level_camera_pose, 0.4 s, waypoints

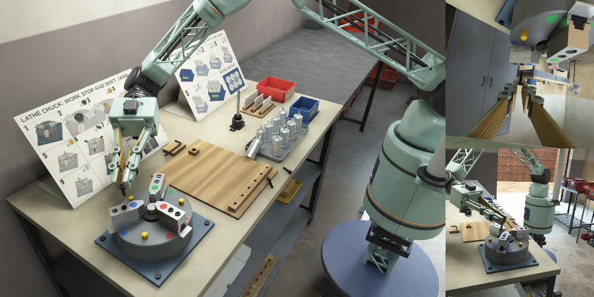R -234 498 573, 2 26 -97, 100 -1 1, 12. Base. Camera 701, 0 58 81, 100 -1 0
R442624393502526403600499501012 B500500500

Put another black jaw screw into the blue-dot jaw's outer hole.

R436630388495510401600500495000
